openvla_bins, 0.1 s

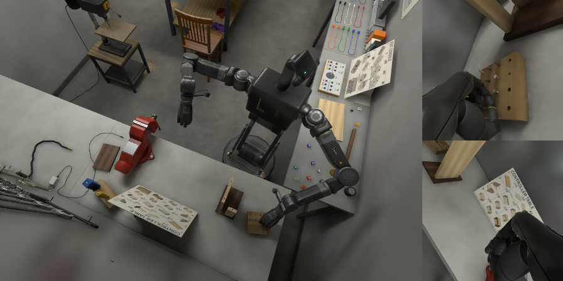R -132 -95 1190, -17 40 90, 0 91 -41, 0, tips 21 44 80, 18 47 124, 6 44 74, -10 40 66, -23 39 60. L 321 479 1262, 3 64 77, 91 -34 24, 0, tips 17 -36 105, 19 -54 107, 6 -43 70, -10 -40 62, -21 -39 56. Base. Camera 1380, -1 -41 -91

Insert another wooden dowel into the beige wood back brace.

128 128 128 128 128 128 0 128 128 128 128 128 128 128 128 128 128 128 128 128 128 128 127 126 122 128 128 128 0 128 128 128 128 128 128 128 128 127 128 127 127 128 128 128 128 128 128
